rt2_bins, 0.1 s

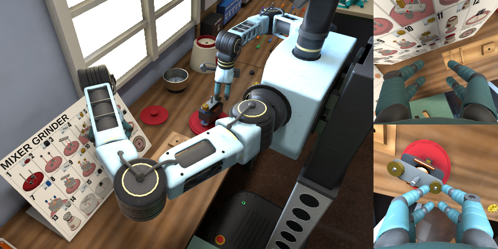R 317 -92 134, 0 0 -100, 41 -91 0, 20, tips 18 -18 131, 19 18 131, -19 11 129, -19 -11 129. L 426 358 200, -1 0 -100, -23 -97 0, 43, tips 19 30 131, 19 -30 131, -19 -29 131, -19 30 131. Base. Camera -69 674 815, 42 -57 -70, -81 -58 0

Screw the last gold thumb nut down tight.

0 130 126 128 128 128 161 200 128 126 128 128 130 128 128 130 128 128 126 128 128 128 128 128 128 128 156 128 128 128 128 128 128 128 128 128 128 128 128 128 128 128
